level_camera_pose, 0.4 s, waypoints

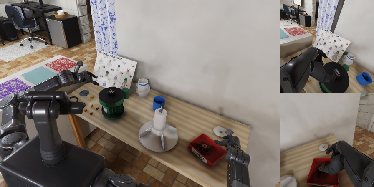R 438 752 595, -30 66 69, 92 0 39, 27, tips 15 18 124, 15 76 125, 7 44 74, -10 40 66, -21 39 60. L -267 611 934, 71 64 29, 37 1 -93, 45, tips 15 -6 125, 15 -87 125, 6 -44 74, -10 -40 66, -21 -39 60. Base. Camera 928, 1 61 80, 100 -2 0
R610688399470566569592500539027t500500500i500500500m500500500r500500500l500500500 L433653483571564529537501407045t500500500i500500500m500500500r500500500l500500500 B500500500

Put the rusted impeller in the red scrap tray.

R610687399470564570592500539027l501501500 L433653484t500500499m500500499
